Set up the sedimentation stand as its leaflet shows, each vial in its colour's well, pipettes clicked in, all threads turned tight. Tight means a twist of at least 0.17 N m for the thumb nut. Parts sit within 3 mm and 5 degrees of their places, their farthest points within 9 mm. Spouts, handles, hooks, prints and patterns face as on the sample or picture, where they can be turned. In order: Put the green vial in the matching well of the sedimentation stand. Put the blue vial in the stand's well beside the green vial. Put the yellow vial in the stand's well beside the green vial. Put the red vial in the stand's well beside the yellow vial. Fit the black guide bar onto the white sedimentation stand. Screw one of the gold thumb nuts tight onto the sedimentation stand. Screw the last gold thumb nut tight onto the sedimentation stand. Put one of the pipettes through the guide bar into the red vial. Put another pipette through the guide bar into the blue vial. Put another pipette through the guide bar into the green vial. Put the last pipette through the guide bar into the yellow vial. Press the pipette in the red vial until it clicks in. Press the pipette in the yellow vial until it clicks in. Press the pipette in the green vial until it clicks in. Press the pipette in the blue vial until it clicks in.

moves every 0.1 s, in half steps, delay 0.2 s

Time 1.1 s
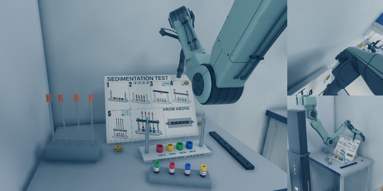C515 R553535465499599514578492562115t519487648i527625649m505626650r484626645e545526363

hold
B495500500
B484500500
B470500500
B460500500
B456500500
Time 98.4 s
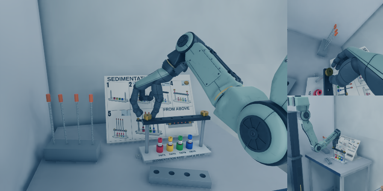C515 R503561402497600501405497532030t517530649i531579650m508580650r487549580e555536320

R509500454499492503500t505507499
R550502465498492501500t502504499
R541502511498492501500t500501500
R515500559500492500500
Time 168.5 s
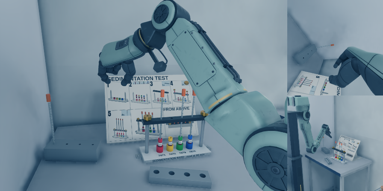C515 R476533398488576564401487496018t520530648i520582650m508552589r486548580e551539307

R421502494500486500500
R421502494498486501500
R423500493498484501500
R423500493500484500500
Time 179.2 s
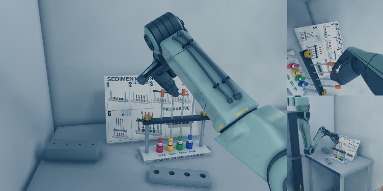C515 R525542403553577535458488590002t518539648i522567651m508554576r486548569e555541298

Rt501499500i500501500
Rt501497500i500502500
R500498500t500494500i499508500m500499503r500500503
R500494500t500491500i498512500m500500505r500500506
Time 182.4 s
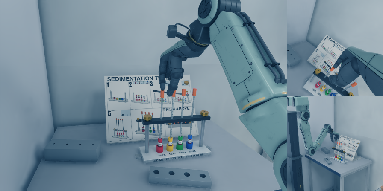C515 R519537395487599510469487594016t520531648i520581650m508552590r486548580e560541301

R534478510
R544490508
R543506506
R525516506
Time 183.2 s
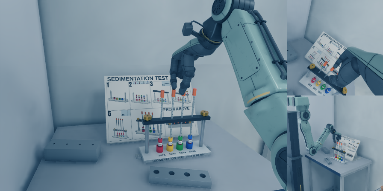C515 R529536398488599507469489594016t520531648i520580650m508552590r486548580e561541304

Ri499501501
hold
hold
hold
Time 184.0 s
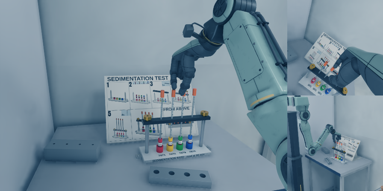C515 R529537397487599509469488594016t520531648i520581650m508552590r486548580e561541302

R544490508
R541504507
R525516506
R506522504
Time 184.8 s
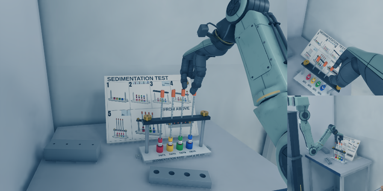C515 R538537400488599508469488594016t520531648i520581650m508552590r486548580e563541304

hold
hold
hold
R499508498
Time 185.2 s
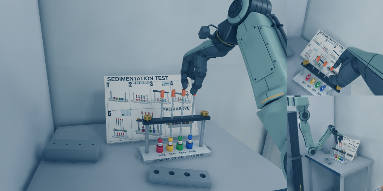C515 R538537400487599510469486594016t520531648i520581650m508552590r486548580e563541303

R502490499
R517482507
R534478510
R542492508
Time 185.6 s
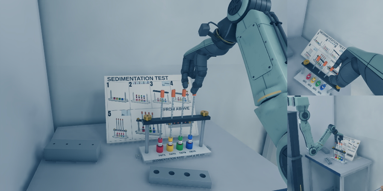C515 R539535400488599508469489594016t520531648i520581650m508552590r486548580e563541304

R541506507
R525516506
R506520504
R498524501
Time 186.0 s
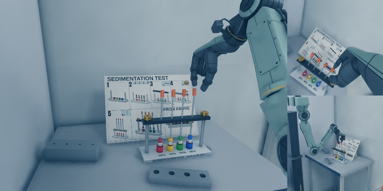C515 R548535402488599507469490594016t520531648i520581650m508552590r486548580e565540308

R499528498
R501528497
hold
hold
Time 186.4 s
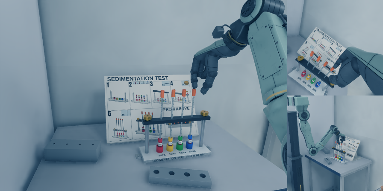C515 R548537402488599509469487594016t520531648i520581650m508552590r486548580e565540306

R498526501
hold
R499522498t500498500i500503500
R500504500t500494500i499507500
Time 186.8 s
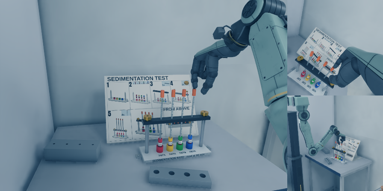C515 R548537402487599510469486594016t520531648i520581650m508552590r486548580e565541305

R499484503t500491500i499511500
R499470503499500498500t500491500i499512500
R499464498505500502500t500494500i500506500
R502452495511500504500i500501500
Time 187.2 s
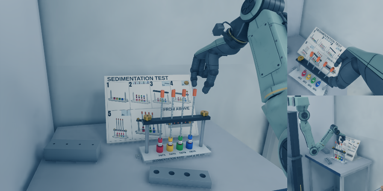C515 R548535402488599508469489594028t519524649i519590650m508552590r486548580e565540307

R502440495513500505500
R501438497513500505500i500499500
R500446500513500505500
R500460500511500504500
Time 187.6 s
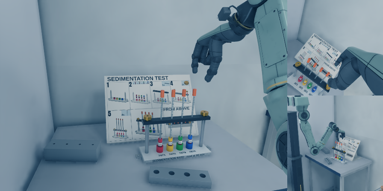C515 R548523402485598516469480593034t519520649i519593650m508552590r486548580e566540310

R499472498506500504500
R501484497
hold
hold
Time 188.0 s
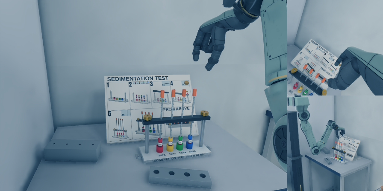C515 R548515402483596523470473591034t519520649i519593650m508552590r486548580e567539313

R498502501
hold
hold
hold
hold
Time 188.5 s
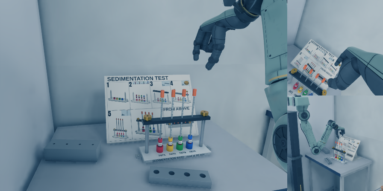C515 R548515402483596523470473591034t519520649i519593650m508552590r486548580e567539313

hold
hold
hold
hold
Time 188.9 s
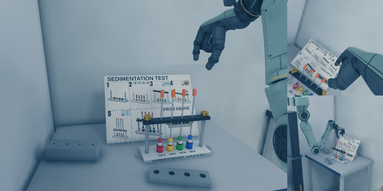C515 R548515402483596523470473591034t519520649i519593650m508552590r486548580e567539313

hold
hold
hold
hold
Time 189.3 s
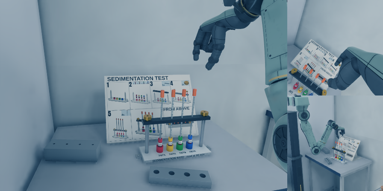C515 R548515402483596523470473591034t519520649i519593650m508552590r486548580e567539313

done
